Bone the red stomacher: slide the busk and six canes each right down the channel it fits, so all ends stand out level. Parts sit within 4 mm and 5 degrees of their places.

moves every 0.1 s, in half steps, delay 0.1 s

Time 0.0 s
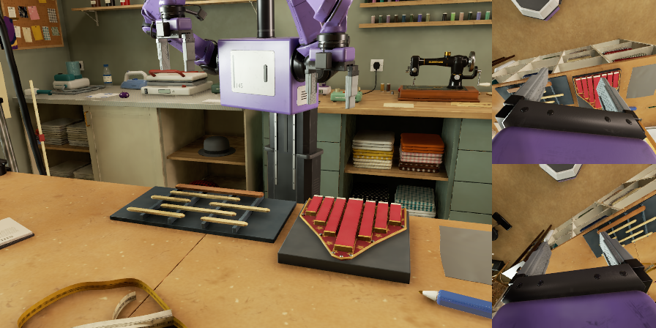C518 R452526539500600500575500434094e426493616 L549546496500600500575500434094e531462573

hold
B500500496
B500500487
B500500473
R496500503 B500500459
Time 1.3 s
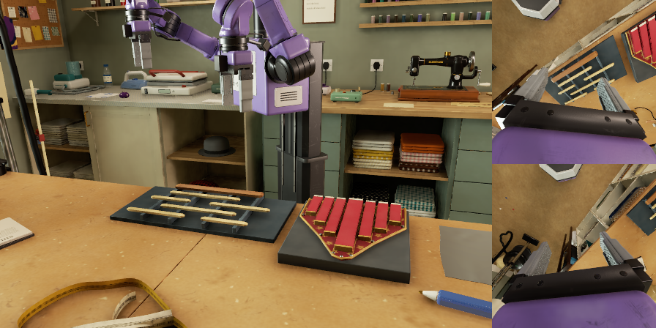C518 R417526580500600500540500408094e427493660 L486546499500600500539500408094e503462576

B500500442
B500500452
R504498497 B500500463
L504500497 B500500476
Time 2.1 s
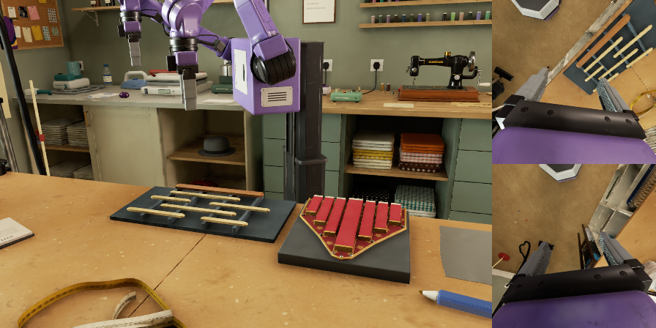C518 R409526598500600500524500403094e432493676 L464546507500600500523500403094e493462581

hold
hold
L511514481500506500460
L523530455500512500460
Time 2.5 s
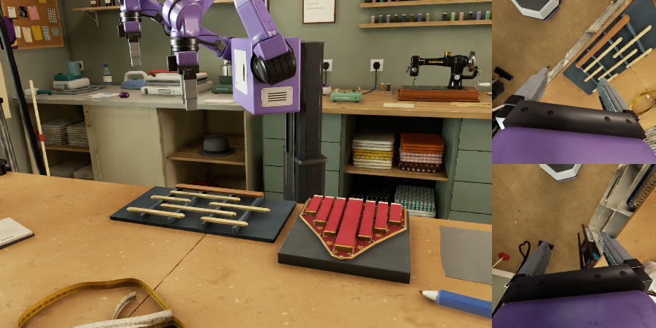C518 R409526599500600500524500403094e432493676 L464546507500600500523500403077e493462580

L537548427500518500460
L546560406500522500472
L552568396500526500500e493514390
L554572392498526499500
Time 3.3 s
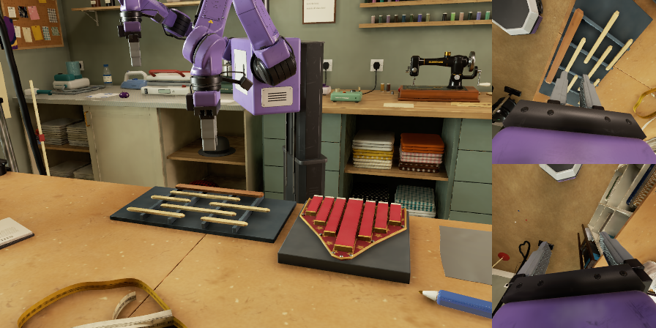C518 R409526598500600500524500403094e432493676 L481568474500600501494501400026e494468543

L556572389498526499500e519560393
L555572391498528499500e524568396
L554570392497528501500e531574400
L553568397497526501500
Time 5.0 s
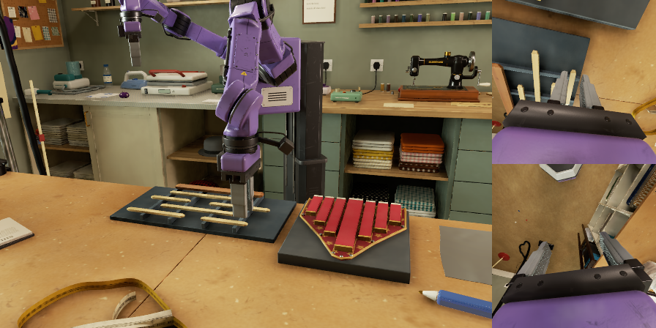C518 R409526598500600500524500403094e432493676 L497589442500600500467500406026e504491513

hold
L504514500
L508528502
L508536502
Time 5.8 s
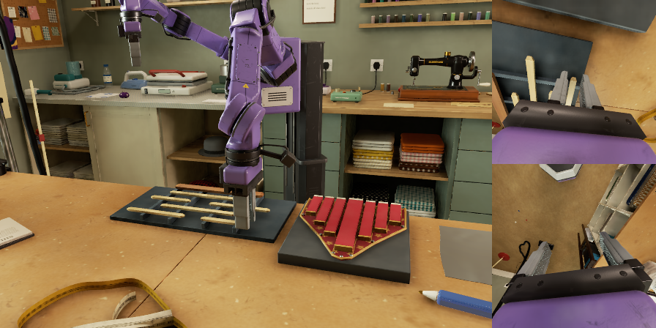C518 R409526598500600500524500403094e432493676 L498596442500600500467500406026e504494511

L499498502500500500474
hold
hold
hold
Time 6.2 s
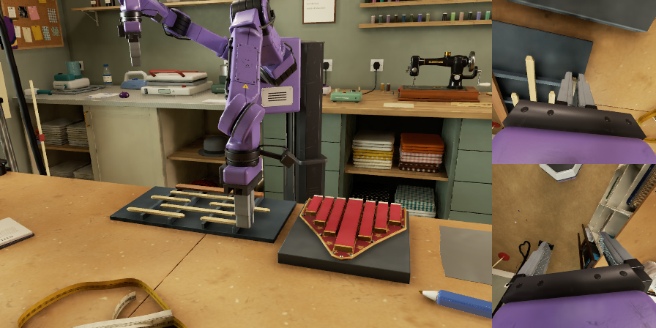C518 R409526598500600500524500403094e432493676 L498596442500600500467500406011e504494511

L500498500
L500484500
L500470500
L501462503
L501466503
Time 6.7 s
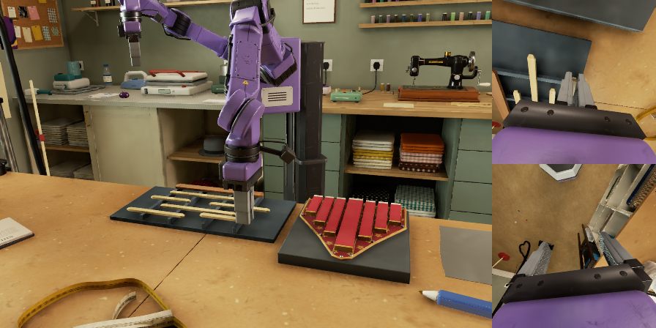C518 R409526598500600500524500403094e432493676 L498592442500600500467500406011e504492513

L502478501
L500488500
hold
hold
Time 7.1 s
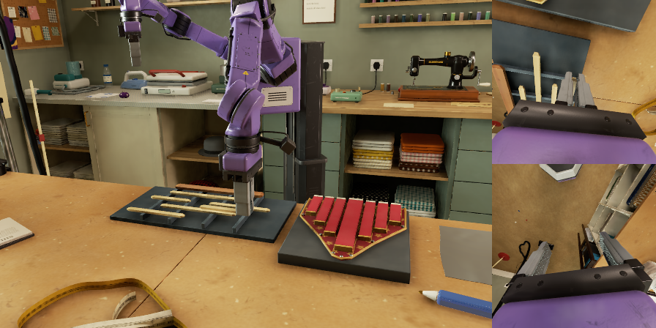C518 R409526598500600500524500403094e432493676 L498589442500600500467500406011e504491513

hold
L517500510500492500500
L539500520500482500500
L565500532500468500500
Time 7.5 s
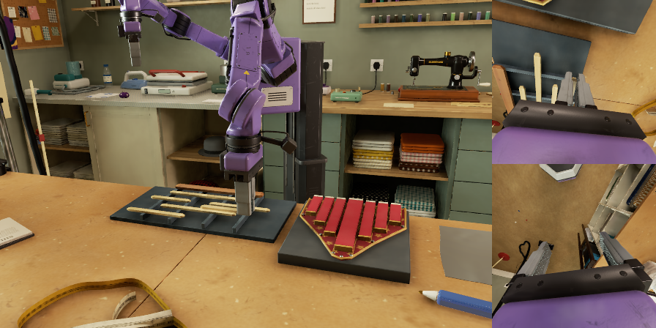C518 R409526598500600500524500403094e432493676 L500589443500600500471500404011e505489514

L581498539500460500500e513470519
L593498543500456500500e513470519
L596500545501454498500
L596500545501452498500
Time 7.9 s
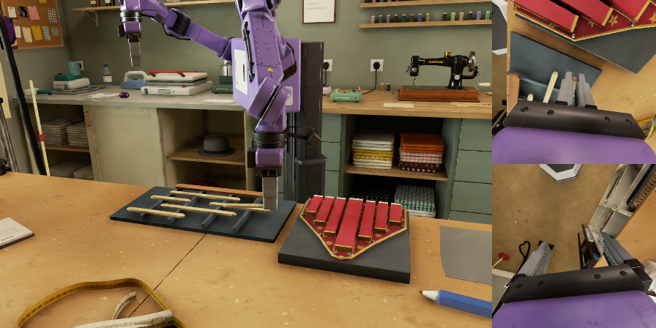C518 R409526598500600500524500403094e432493676 L515589450500600500496500400011e508484517

L595500547501452498500
L596500545500452500500
L598500546500454500500e513486510
L598500546500454500500e504494505
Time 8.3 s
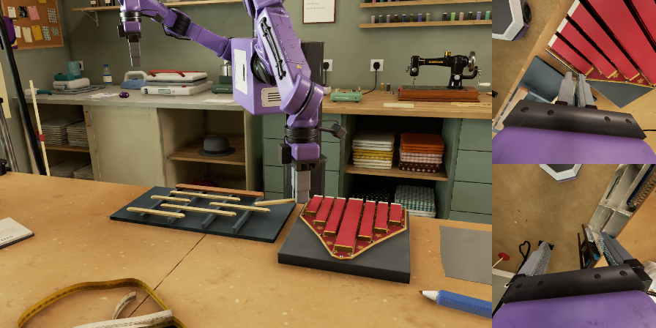C518 R409526598500600500524500403094e432493676 L532589458500600500525500403011e511480519

L597500548501452498500e503498502
L595500547501452498500e502504497
L596500545501452498500e506506494
L596498545500454500500e508510491
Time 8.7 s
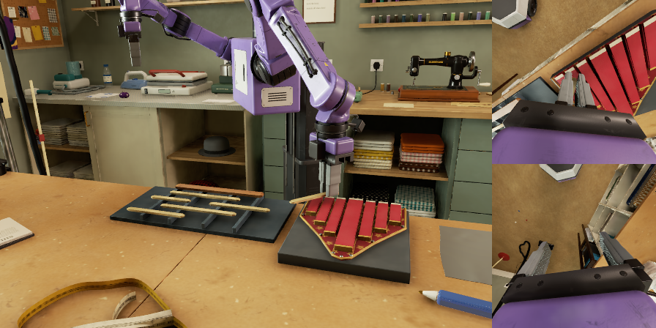C518 R409526598500600500524500403094e432493676 L549589466500600500552500414011e512481519

L596500545500454500500e508514486
L596498545500454500500e513516485
L596500545500452500500e521516482
L596500545500452500500e521522480
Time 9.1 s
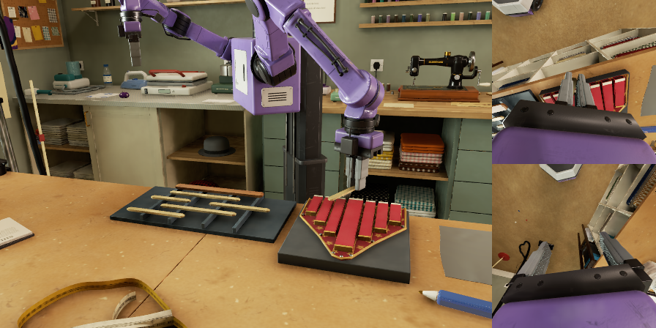C518 R409526598500600500524500403094e432493676 L565589474500600500574500432011e515483517

L596500545500452500500e523528476
L596500545501454498500e525532475
L591502542501456498500e525538473
L573518530501464498500e527542472
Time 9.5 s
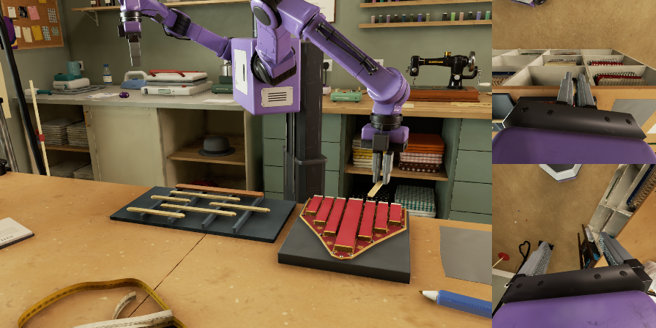C518 R409526598500600500524500403094e432493676 L582589482500600500590500456011e519488512

L550534512500474500500
L523534492498486499500
L504522481
L493508475
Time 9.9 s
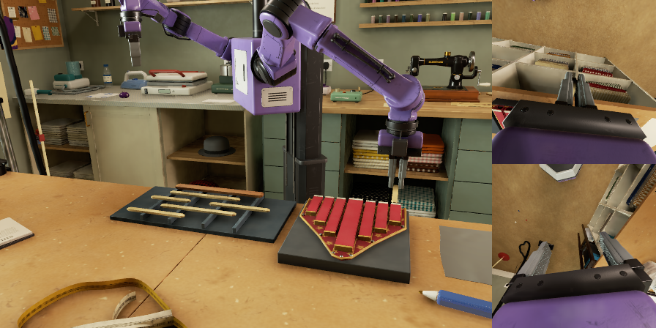C518 R409526598500600500524500403094e432493676 L588594482500600500594500466011e523494509

L491502479
L494500485
hold
hold
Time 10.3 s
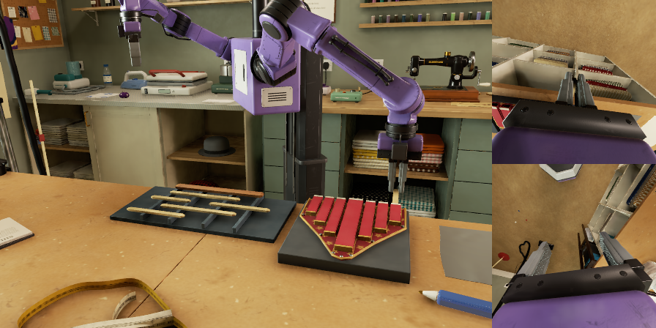C518 R409526598500600500524500403094e432493676 L587595479500600500594500466011e523494509

hold
hold
L492498482
L485498462
L476500436
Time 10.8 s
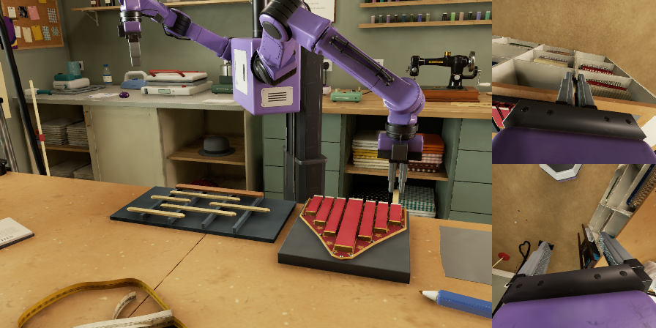C518 R409526598500600500524500403094e432493676 L586595477500600500594500467011e523495509

L472502423
L473500425
L479500440
L483500456
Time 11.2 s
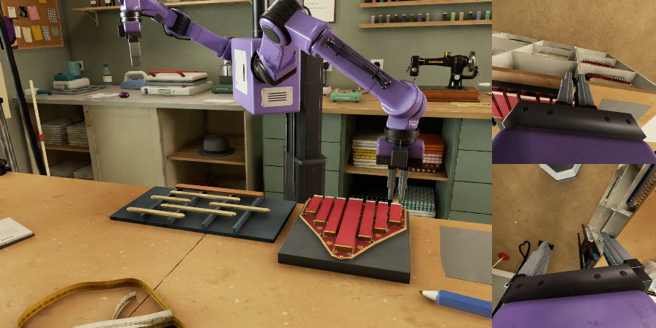C518 R409526598500600500524500403094e432493676 L582595465500600500594500466011e523498507

L489500471
hold
hold
hold
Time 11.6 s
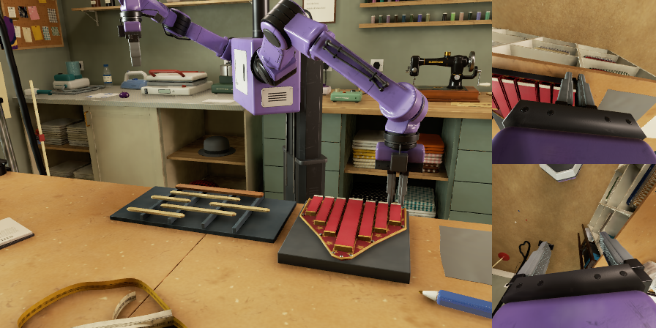C518 R409526598500600500524500403094e432493676 L580595460500600500594500466011e523499507

hold
L500498500500500500510
L500498500500500500504
hold
hold
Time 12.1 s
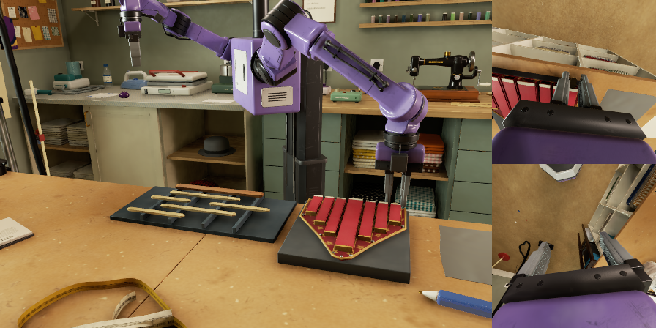C518 R409526598500600500524500403094e432493676 L580595460500600500594500466015e523499507

L501486503
L502464505
L489452508500508500500
L466456508502522501500
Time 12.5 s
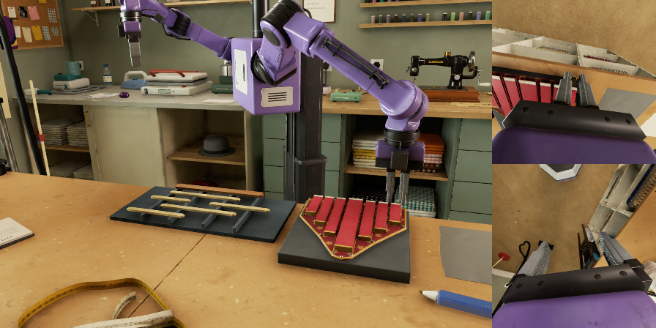C518 R409526598500600500524500403094e432493676 L580591460500600500594500466015e522496508

L445472504502536501500e461472517
L433488501500542500500
L429498497500544500511
L429502497500546500500
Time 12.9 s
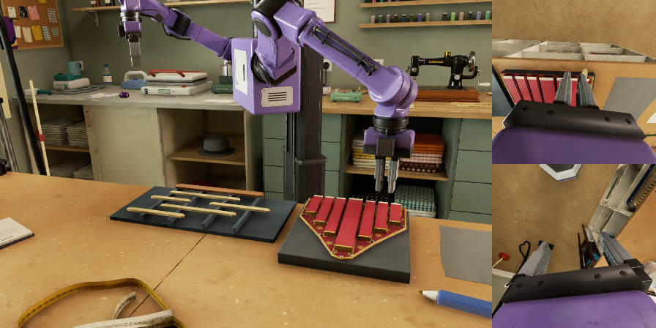C518 R409526598500600500524500403094e432493676 L571587461500600500585500448015e515491511

L429504497502546501500
L430504498500546500500
L429504497500546500500
L429502497500546500500
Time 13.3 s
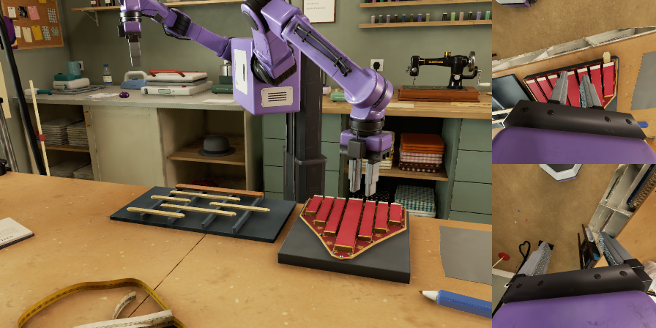C518 R409526598500600500524500403094e432493676 L559588460500600500568500426026e510488514

L429502497500546500500e468490516
L429504499502544501500
L428504498502544501500
L429502497500544500500
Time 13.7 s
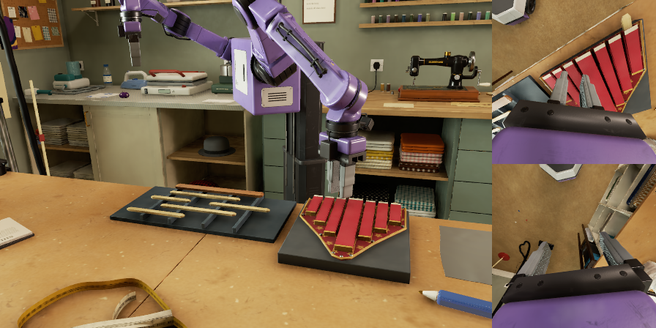C518 R409526598500600500524500403094e432493676 L546588460500600500545500411026e505486517

L429502497500546500500
L430502498500546500500
L429504497500546500500
L429504497499544502500e477494512
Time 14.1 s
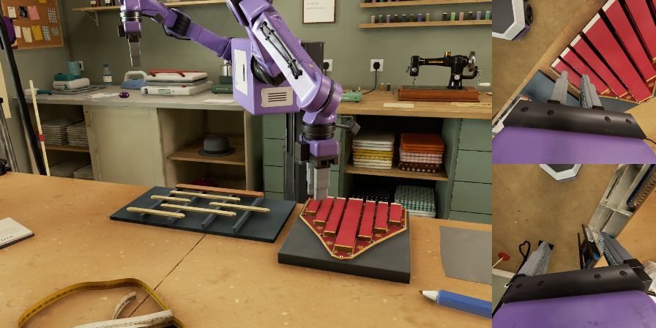C518 R409526598500600500524500403094e432493676 L534589459501600500519500402026e501484519

L429504497499544502500
L429502497500544500500
L429502499500546500500
L430502498500546500500
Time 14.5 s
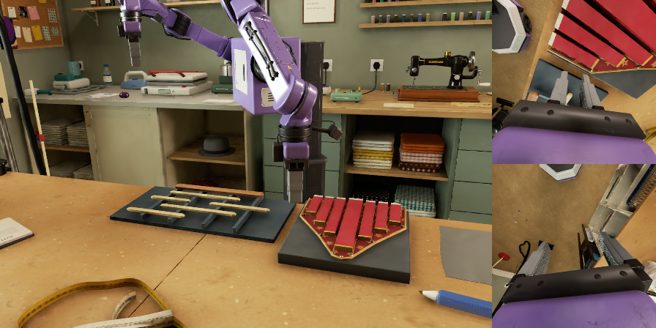C518 R409526598500600500524500403094e432493676 L521589458500600500492500400026e497484521

L437502497500540500500
L451502498500530500500
L468502500500520500500
L484500500
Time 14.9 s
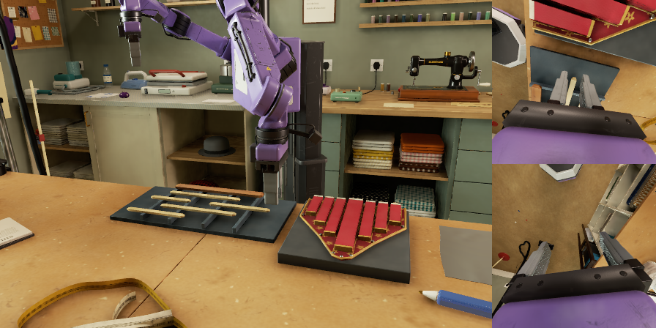C518 R409526598500600500524500403094e432493676 L511590458501600500469500405026e495484523

hold
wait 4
L502500501
hold
hold
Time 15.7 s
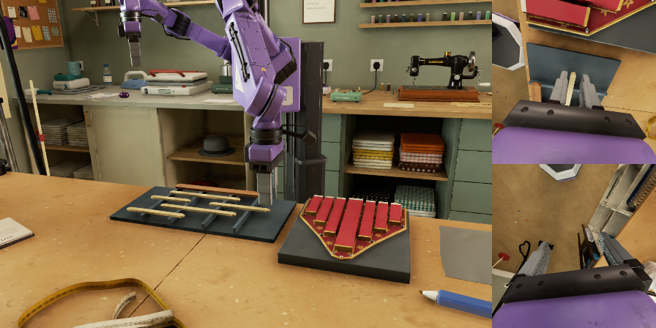C518 R409526598500600500524500403094e432493676 L510590458501600500467500406026e495483523

L502514501
L500528500e497516489
L500536500e497520485
L500534500e499518486
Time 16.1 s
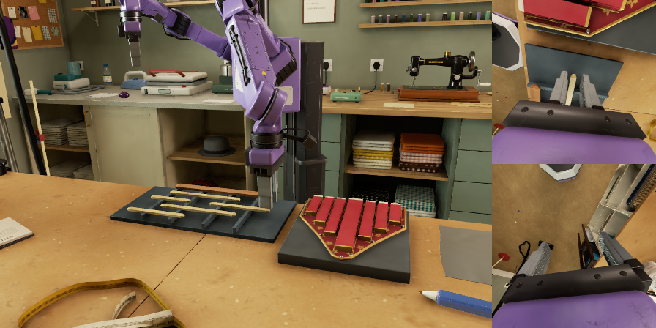C518 R409526598500600500524500403094e432493676 L510594458501600500467500406026e495486521

L502524501e501512489
Le500506496
L501502503499500502500
L499498502499500502474
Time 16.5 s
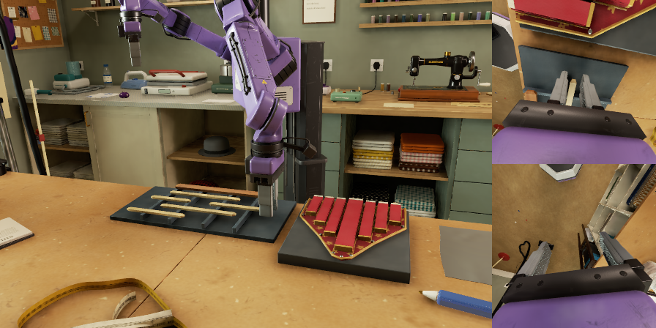C518 R409526598500600500524500403094e432493676 L510597458500600500467500406026e495487520

hold
L500500500
hold
L500498500
L500484500
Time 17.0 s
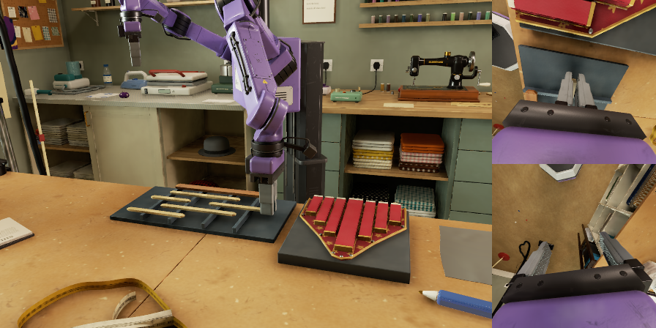C518 R409526598500600500524500403094e432493676 L510597458500600499467499406011e495487520

L500470500
L500462500
L501466503
L502478501
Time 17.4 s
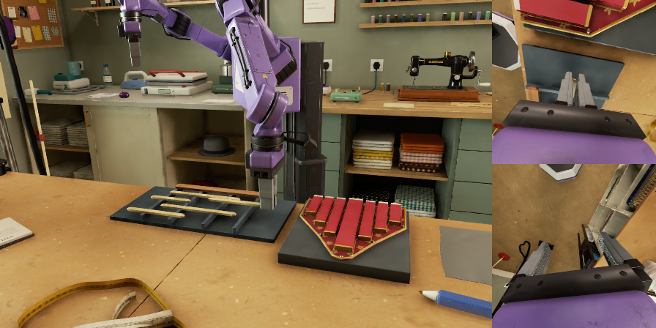C518 R409526598500600500524500403094e432493676 L510592458500600499467499406011e495484522

L500488500
hold
hold
hold
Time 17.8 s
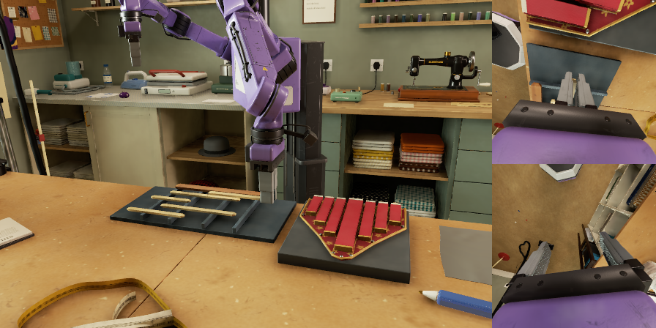C518 R409526598500600500524500403094e432493676 L510590458500600499467499406011e495483523

L516500509500492500500
L533500519500482500500
L555500529500468500500e504492505
L570500535500460500500
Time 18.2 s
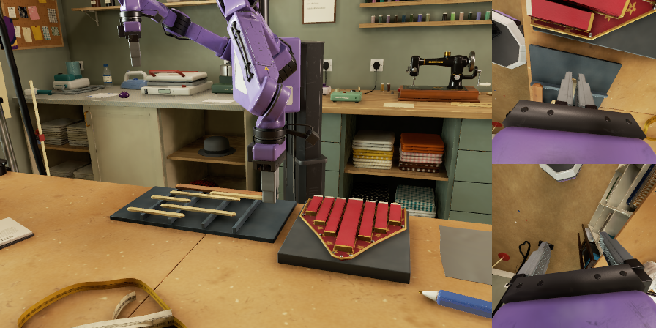C518 R409526598500600500524500403094e432493676 L513590459500600499473499404011e496482523

L577500539500454500500
L579500540503454499500
L580498541503452499500
L580500541501452498500
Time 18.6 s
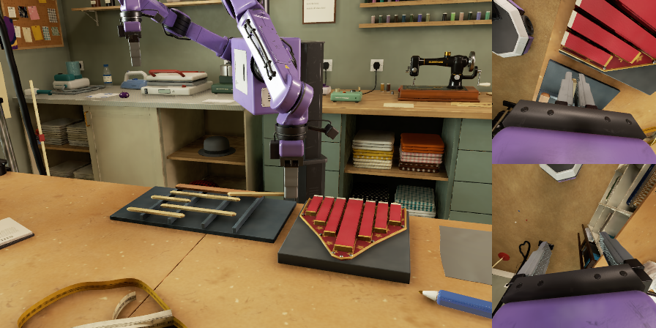C518 R409526598500600500524500403094e432493676 L527590466500600500500500400011e499480524

L579500542500452500500e517494498
L581500543500454500500e516498495
L580498541500454500500
L580498541500452500500
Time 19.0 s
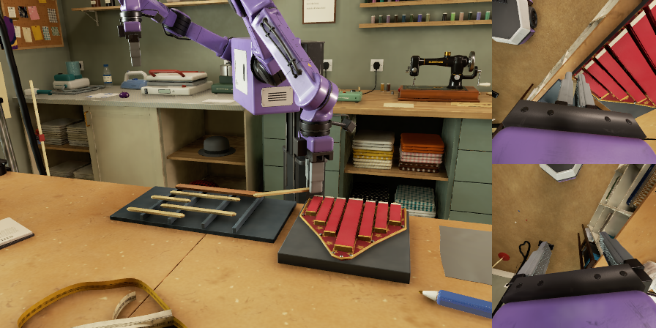C518 R409526598500600500524500403094e432493676 L541590473500600500528500404011e503479523

L580500541501452498500
L580500541501452498500
L580500541501454498500
L580500541500454500500e528508486
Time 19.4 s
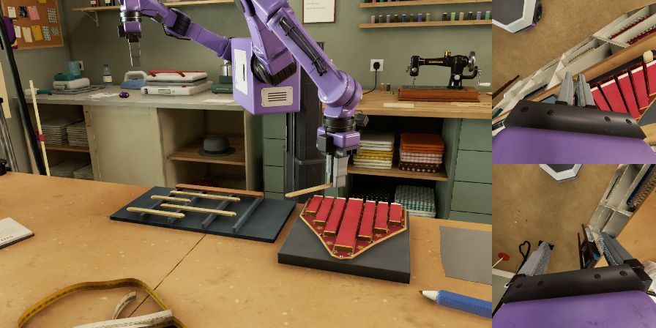C518 R409526598500600500524500403094e432493676 L555590480500600500554500416011e508479521

L579500542500454500500e529510484
L579500542500452500500e530512483
L580500541500452500500e533512482
L582500542500452500500e534516480
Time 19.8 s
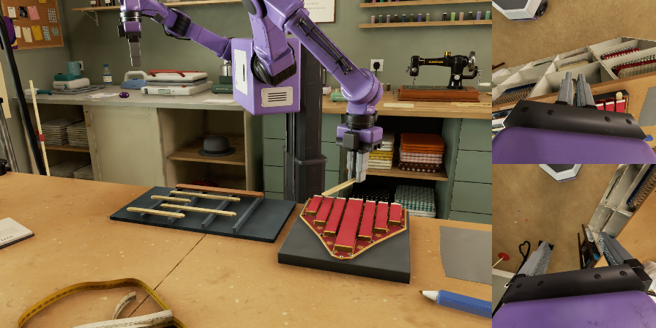C518 R409526598500600500524500403094e432493676 L569590488500600500576500435011e513481518

L580500541501454498500e526528474
L577502539501456498500e526534471
L560518524501464498500e526536471
L541534509500474500500e523540472
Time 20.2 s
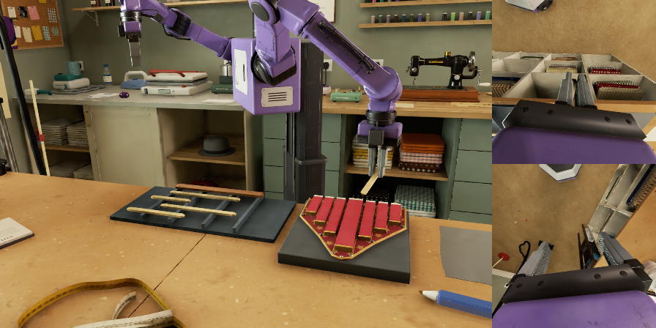C518 R409526598500600500524500403094e432493676 L582590495500600500591500458011e518486514

L518532492498486499500e509536475
L502522480e495526484
L493508475
L491502479500498500500
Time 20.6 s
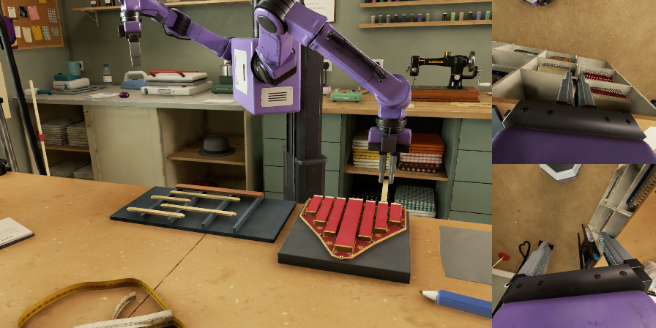C518 R409526598500600500524500403094e432493676 L586595493500600500594500466011e519491510

L494498485
hold
hold
hold
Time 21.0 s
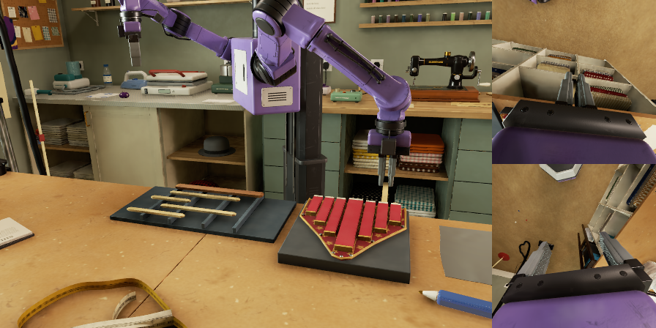C518 R409526598500600500524500403094e432493676 L585595491500600500594500467011e519492510

hold
L492500482
L485500462
L477500434
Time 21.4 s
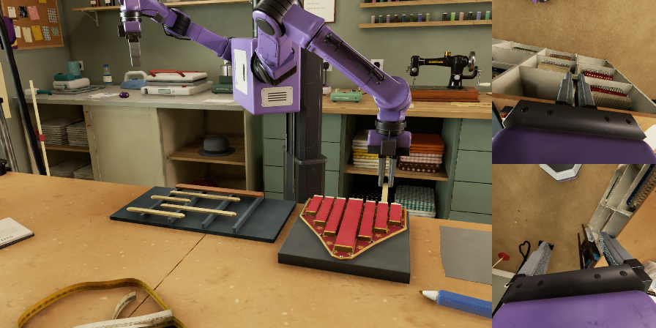C518 R409526598500600500524500403094e432493676 L583595488500600500594500467011e518492510

L471500417
L466500405
L466500405
L470500419
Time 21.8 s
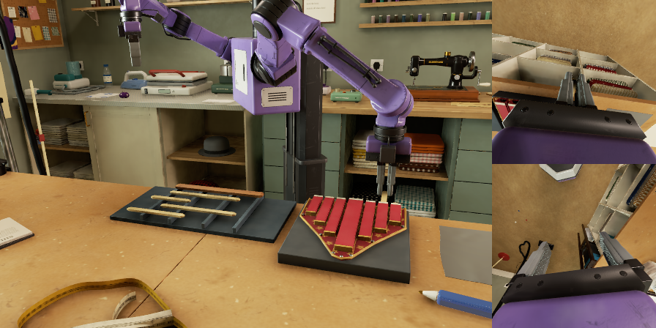C518 R409526598500600500524500403094e432493676 L578595473500600500594500467011e518494509

L477500434
L484500454
L490500469
L494500483
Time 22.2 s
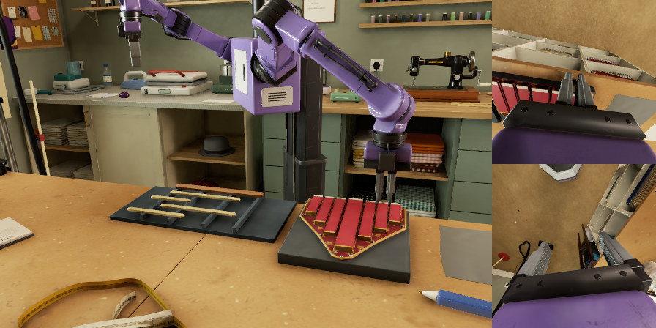C518 R409526598500600500524500403094e432493676 L575595463500600500594500467011e518497507

hold
hold
hold
hold
L498500499500500500510
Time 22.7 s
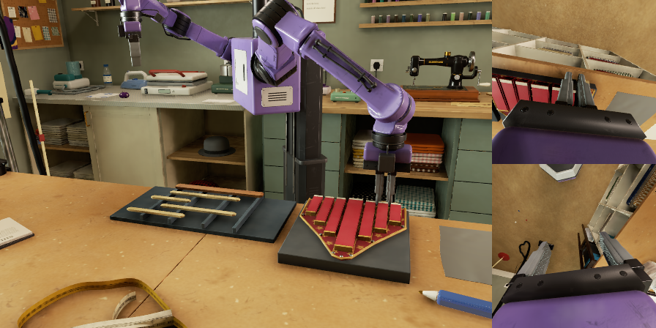C518 R409526598500600500524500403094e432493676 L575595462500600500594500467011e518497507

L500500500500500500504
hold
L502500501
L501486503
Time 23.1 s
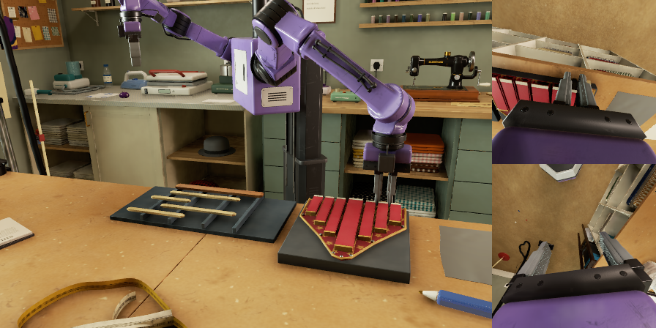C518 R409526598500600500524500403094e432493676 L575596462500600500594500467015e518497507

L501462507500502500500e486486508
L487450511500510500500
L463456513500522500500
L437472515500534500500
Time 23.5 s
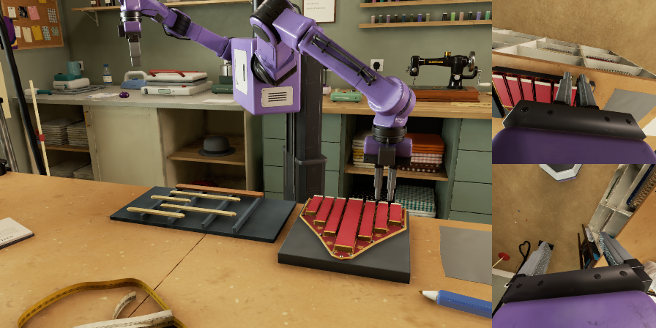C518 R409526598500600500524500403094e432493676 L574590463500600500593500464015e515493510

L423488514500542500500
L419496514500546500511
L418502511500546500500
L418502511500546500500e455480527
